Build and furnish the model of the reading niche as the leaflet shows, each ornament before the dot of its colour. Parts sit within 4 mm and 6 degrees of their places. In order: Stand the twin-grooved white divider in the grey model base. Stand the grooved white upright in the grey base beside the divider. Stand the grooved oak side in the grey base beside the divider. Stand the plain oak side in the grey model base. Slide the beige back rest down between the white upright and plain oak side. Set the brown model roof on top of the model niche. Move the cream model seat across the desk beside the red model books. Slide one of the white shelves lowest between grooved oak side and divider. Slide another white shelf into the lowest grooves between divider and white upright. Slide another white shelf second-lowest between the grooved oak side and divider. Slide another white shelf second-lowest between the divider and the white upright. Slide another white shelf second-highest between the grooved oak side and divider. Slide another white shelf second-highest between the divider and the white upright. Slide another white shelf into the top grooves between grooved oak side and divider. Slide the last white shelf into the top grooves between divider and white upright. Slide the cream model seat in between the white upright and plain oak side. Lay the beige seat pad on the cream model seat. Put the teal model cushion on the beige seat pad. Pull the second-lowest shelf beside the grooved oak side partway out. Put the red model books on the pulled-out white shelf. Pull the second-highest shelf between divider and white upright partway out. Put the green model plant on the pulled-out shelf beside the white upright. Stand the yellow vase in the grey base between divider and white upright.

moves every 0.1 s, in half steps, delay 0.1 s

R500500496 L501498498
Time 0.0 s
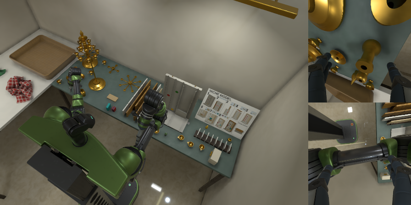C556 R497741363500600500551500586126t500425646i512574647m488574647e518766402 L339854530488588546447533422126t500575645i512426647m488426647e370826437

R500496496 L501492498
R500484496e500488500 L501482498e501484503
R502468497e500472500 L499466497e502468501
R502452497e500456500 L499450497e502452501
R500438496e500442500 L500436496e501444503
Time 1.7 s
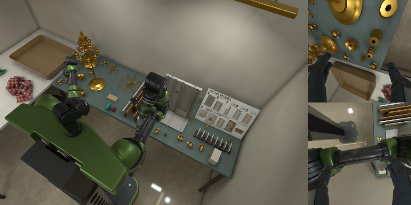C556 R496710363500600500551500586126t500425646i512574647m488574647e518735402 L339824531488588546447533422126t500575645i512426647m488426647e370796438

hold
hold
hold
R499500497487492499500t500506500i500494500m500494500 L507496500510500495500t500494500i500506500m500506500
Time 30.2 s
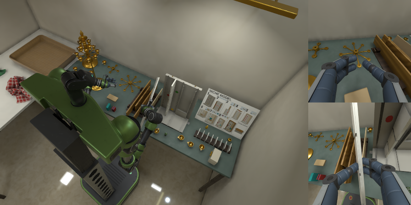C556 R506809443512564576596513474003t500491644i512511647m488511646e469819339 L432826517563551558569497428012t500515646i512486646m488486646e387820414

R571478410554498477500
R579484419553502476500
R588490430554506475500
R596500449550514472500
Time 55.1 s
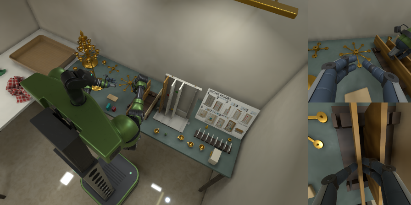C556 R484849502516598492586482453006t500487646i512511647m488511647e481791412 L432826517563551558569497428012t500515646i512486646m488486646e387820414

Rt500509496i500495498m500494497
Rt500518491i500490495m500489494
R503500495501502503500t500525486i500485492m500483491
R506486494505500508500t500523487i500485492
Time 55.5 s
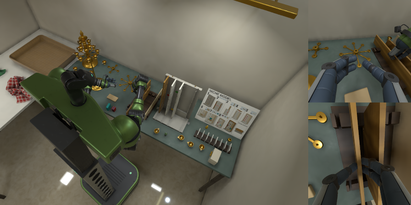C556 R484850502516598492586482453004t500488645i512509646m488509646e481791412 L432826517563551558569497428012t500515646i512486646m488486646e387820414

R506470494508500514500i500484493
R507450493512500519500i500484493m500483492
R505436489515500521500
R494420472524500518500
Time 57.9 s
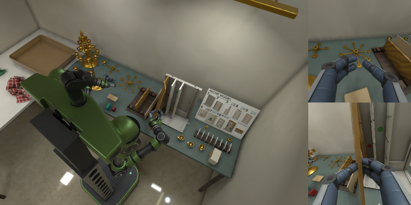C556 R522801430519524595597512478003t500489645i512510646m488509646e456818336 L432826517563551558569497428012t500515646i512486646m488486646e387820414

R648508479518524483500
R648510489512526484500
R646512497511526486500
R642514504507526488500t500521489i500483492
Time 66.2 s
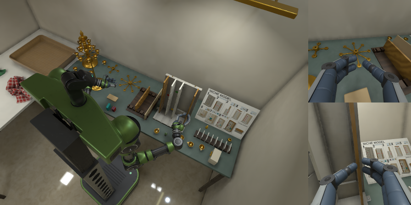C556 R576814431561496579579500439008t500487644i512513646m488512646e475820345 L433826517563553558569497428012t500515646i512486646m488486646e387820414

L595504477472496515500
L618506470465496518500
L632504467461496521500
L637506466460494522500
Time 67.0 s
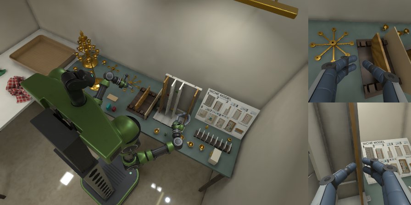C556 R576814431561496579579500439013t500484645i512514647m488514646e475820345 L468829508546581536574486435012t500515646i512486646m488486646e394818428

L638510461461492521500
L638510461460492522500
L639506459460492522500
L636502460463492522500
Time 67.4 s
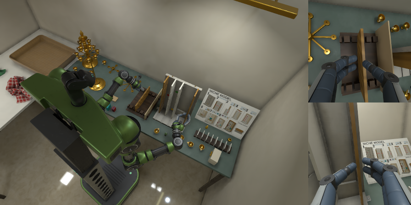C556 R576814431561496579579500439013t500484645i512514647m488514646e475820345 L494832501533593515580482442012t500515646i512486646m488486646e412812442

L631498460463490522500
L615500463468492520500
L593506468474494515500
L563512478482496510500
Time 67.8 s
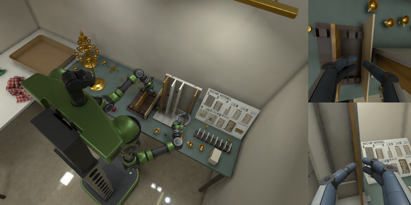C556 R576814431561496579579500439013t500484645i512514647m488514646e475820345 L513832496521598499584481450012t500515646i512486646m488486646e425804448

L536512487
hold
L504504498
L500502500500500500500
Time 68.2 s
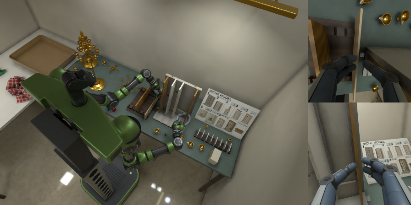C556 R576814431561496579579500439013t500484645i512514647m488514646e475820345 L521834493517598491586481453012t500515646i512486646m488486646e432799451

hold
hold
L498498499
hold
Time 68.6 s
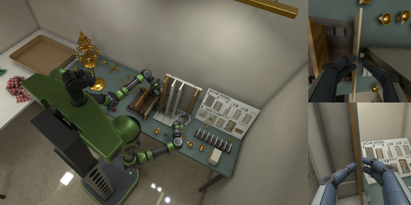C556 R576814431561496579579500439013t500484645i512514647m488514646e475820345 L522835493517598491586481453012t500515646i512486646m488486646e432799451

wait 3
R497498501 L494500501
hold
R496498500
hold
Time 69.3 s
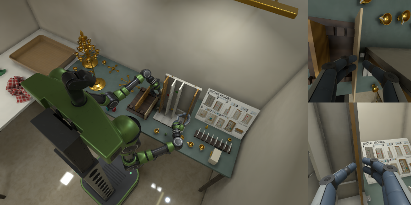C556 R576814431561496579579500439013t500484645i512514647m488514646e475820345 L521835493517598491586481453012t500515646i512486646m488486646e432799451

hold
hold
L498512499498498499500
L497528498
L497542498
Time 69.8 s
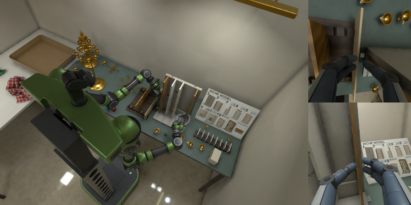C556 R575814431561496579579500439013t500484645i512514647m488514646e475820345 L521836493517598491586481453012t500515646i512486646m488486646e432799451

L497544498
L497540498
L498532499
L498524499
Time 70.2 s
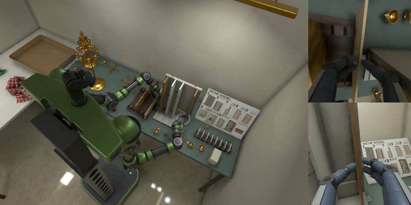C556 R575814431561496579579500439013t500484645i512514647m488514646e475820345 L521844493517598491586481453012t500515646i512486646m488486646e431800450

L498514499
L498508499
hold
hold
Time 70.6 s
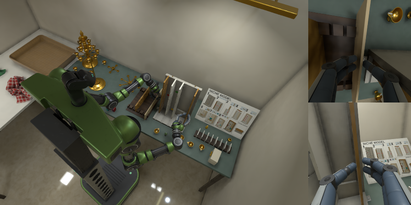C556 R575814431561496579579500439013t500484645i512514647m488514646e475820345 L521846493517598491586480453012t500515646i512486646m488486646e430800450

hold
Lt500495500i500503500m500503500
Li500504500m500504500
Lt500494500i500504500m500504500
Lt500494500i500504500m500504500
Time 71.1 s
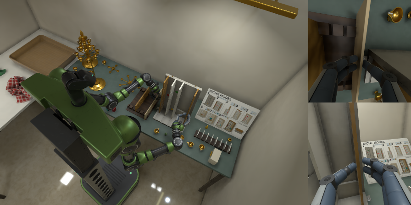C556 R575814431561496579579500439013t500484645i512514647m488514646e475820345 L521846493517598491586481453005t500511646i512488646m488488646e430800450

Lt500499500i500505500m500505500
Lt500495498i500503499m500503499
Lt500487493i500509496m500510496
Lt500478487i500515492m500515492
Lt500477487i500516492m500517492
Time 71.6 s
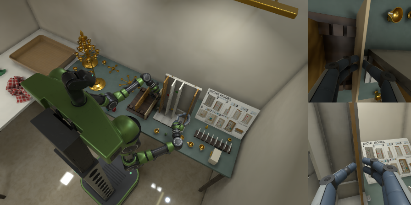C556 R575814431561496579579500439013t500484645i512514647m488514646e475820345 L521846493517598491586481453002t500510646i512490647m488490647e430800450

L498490499504500505500i500517492m500517492
L499480497507500511500
R498498499 L501470498510500518500
L502466497511500521500
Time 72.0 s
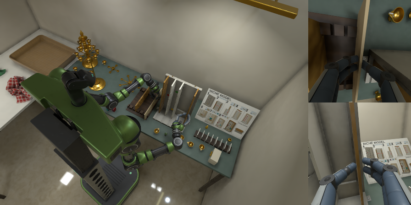C556 R575814431561496579579500439013t500484645i512514647m488514646e475820345 L521845493513599493587485453000t500508645i512490646m488490646e432799450

L502466497512500522500
L501462498512500522500
L501446503512504515500
L500424512511508505500t500480489m500519491
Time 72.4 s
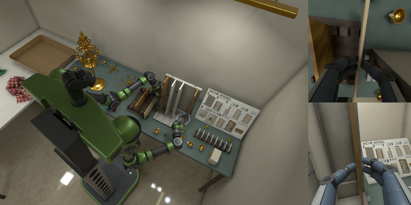C556 R576814431561496579579500439013t500484645i512514647m488514646e475820345 L521839493501600500588499452000t500507644i512490646m488490647e437796450

L502400527511516490500
L503382537509526478500
L506372546511532467500
L507368549512536462500
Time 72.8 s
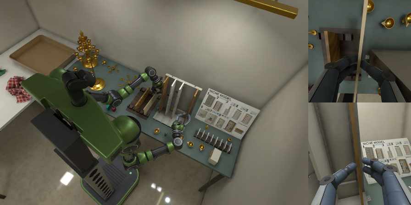C556 R576814431561496579579500439013t500484645i512514647m488514646e475820345 L522826496505600505584499446000t500507644i512490646m488490647e438794452

L511368547513538461500
L513368543514540459500
L517370537514540459500
L521370530514540459500
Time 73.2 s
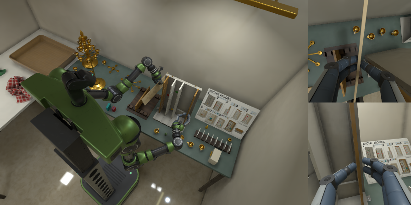C556 R576814431561496579579500439013t500484645i512514647m488514646e475820345 L525802505531595509566485427000t500507644i512490646m488490647e438788461

L524370522516540460500t500481490i500518491m500519490
L529372514517540461500
L533370504518538460500
L536370495518538460500
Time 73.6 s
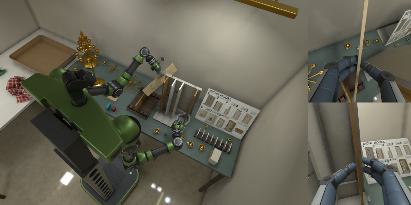C556 R576814431561496579579500439013t500484645i512514647m488514646e475820345 L530780509553584508544480412000t500507644i512490646m488490646e441780468

L539370487518538460500
L541370481518538460500
L542370474519536458500
L542370470518534457500
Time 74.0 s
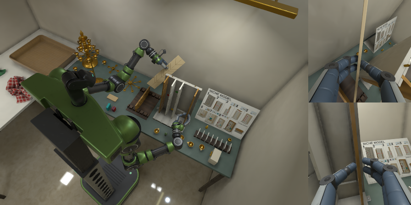C556 R576814431561496579579500439013t500484645i512514647m488514646e475820345 L538759507572569502519483403000t500507644i512490646m488490646e444771472

L542372467518534457500
L539372463517534458500
L538374458517534458500
L540374452515532457500
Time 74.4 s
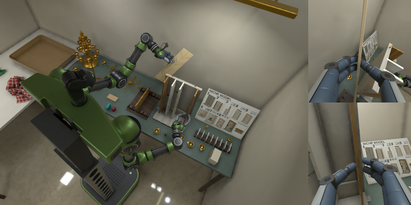C556 R576814431561496579579500439013t500484645i512514647m488514646e475820345 L544740502585553494500490400000t500507644i512490646m488490646e448764474

L539378444512532458500
L539382437509530459500
L538390425506530461500t500482491i500519491m500519490
L538400413502530463500
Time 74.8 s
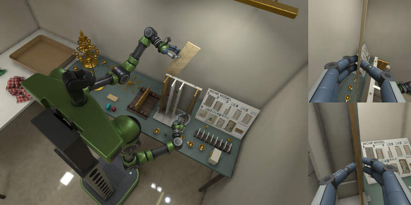C556 R576814431561496579579500439013t500484645i512514647m488514646e475820345 L552720494593533481480500402000t500507644i512490646m488490646e453753474

L537414400499530468500
L537430389494528472500
L534448382490526478500
L531466383487522483500
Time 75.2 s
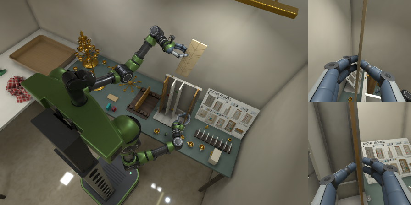C556 R576814431561496579579500439013t500484645i512514647m488514646e475820345 L559705478593515466465505407000t500507644i512490646m488490646e459746470

L526490403489518488500
L521510428489514491500
L513516461
L503516483
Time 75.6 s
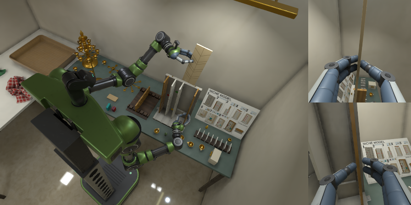C556 R576814431561496579579500439013t500484645i512514647m488514646e475820345 L564701461589505455455503411000t500507644i512490646m488490646e463748463

hold
L497504498
hold
L497500498
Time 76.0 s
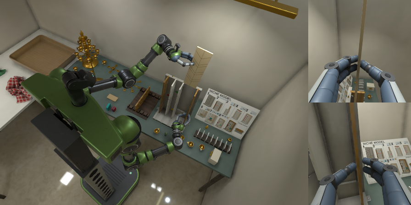C556 R576814431561496579579500439013t500484645i512514647m488514646e475820345 L565704459588504453453502412000t500507644i512490646m488490646e464749462

hold
hold
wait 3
L494496499t500483492i500519490m500520490
L493496500
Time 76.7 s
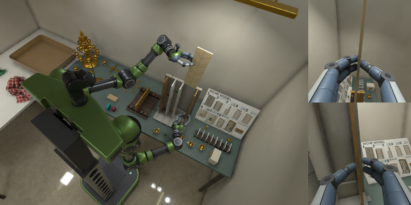C556 R576814431561496579579500439013t500484645i512514647m488514646e475820345 L565704459588504453453502412000t500507644i512490646m488490646e464749462

hold
L493498500
hold
hold
hold
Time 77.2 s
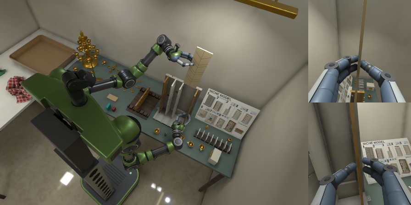C556 R576814431561496579579500439013t500484645i512514647m488514646e475820345 L565704459588504453453502412000t500507644i512490646m488490646e463750462

L500508500
L505520503503498499500
L508532505
L508534505502496501500
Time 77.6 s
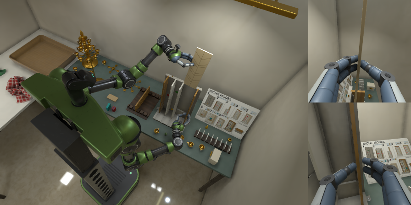C556 R576814431561496579579500439013t500484645i512514647m488514646e475820345 L566706459589504454454503411000t500507644i512490646m488490646e463750462

L507532507
L506528509
L507522511
L504516512
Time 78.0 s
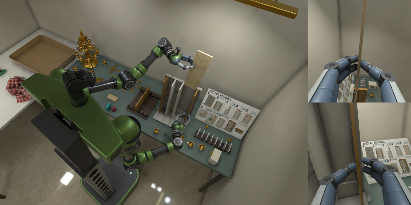C556 R576814431561496579579500439013t500484645i512514647m488514646e475820345 L568711461589505455455503411000t500507644i512490646m488490646e463752461

L501512510
L499512506
L498512503
L498512499
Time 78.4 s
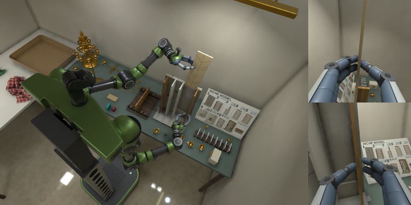C556 R576814431561496579579500439013t500484645i512514647m488514646e475820345 L569714462589505455455503411000t500507644i512490646m488490646e463752462

L499508497
L503506495
L504506493
L503506495t500483492i500520489m500520489
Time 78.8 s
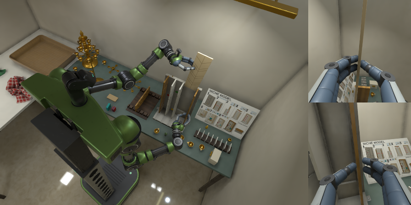C556 R576814431561496579579500439013t500484645i512514647m488514646e475820345 L570716462589505455455503411000t500508644i512490646m488491646e463752461

L499506497
L494508501499500497500
L490510505498500496500
L487514506
